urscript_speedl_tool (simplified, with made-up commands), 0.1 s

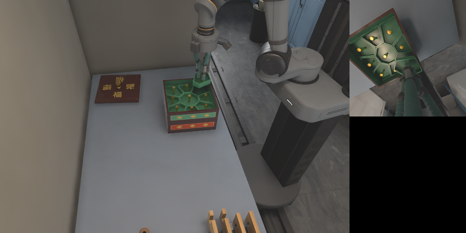R 114 687 891, 1 100 -1, -36 1 93, 12. Base. Camera 856, 0 73 69, 100 0 0

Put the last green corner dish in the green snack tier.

speedl(in_tool([0.000, -0.004, 0.032, -0.08, -0.03, 0.16]), a=5)
rq_move(238)
set_base([0.000, 0.000, 0.00])
